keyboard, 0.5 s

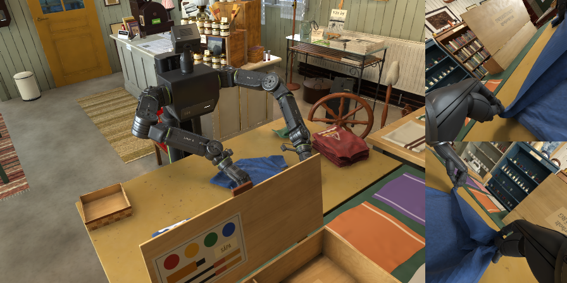R 67 828 987, 22 96 -20, 71 -29 -64, 0, tips 18 60 93, 17 72 108, 5 28 99, -11 57 103, -23 58 91. L 325 846 1045, 3 92 -38, -8 39 92, 0, tips 10 -41 103, 18 -38 104, 3 -44 106, -11 -38 102, -23 -40 92. Base. Camera 888, -4 52 86, 100 8 0

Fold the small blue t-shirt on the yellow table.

R> a1 f1 L> d1 f5
